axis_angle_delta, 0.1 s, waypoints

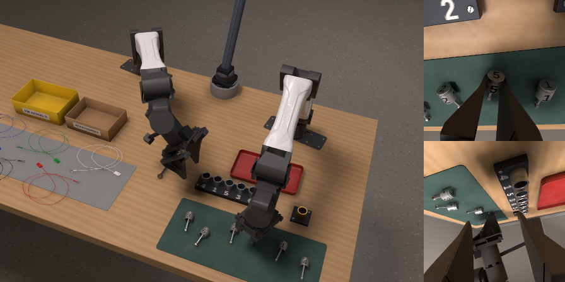R 441 139 97, -3 68 -73, -100 -4 0, 62. L 463 380 19, 18 -4 -98, 17 99 -1, 19. Camera 1105 586 1017, -61 -35 -71, -52 86 2

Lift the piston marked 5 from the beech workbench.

right position: -0.8 0.1 0.7; rotation: 0.92 0.28 0.27 7.0; gripper: 3.5
left position: -0.3 -1.0 2.5; rotation: -0.49 -0.38 -0.79 8.9; gripper: 0.9
